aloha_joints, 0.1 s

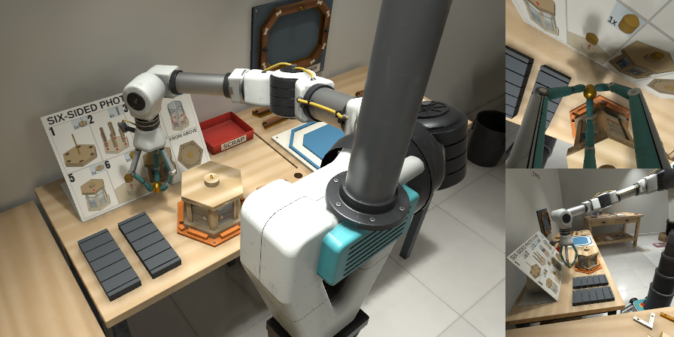R joints 72 17 -81 50 -106 81 -53, 664 -71 81, 0 0 -100, -7 -100 0, 22, tips 0 -17 199, 15 9 199, -16 9 199. Torso joints 458. Camera -220 324 937, 59 -49 -64, -62 -78 3
[1.260, 0.303, -1.413, 0.869, -1.844, 1.416, -0.933, 0.13, 0.000, -0.017, 0.199, 0.015, 0.009, 0.199, -0.016, 0.009, 0.199, 0.458]

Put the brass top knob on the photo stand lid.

[1.342, 0.432, -1.415, 1.105, -1.789, 1.528, -1.186, 0.04, 0.000, -0.004, 0.195, -0.001, -0.001, 0.193, 0.000, 0.000, 0.193, 0.458]
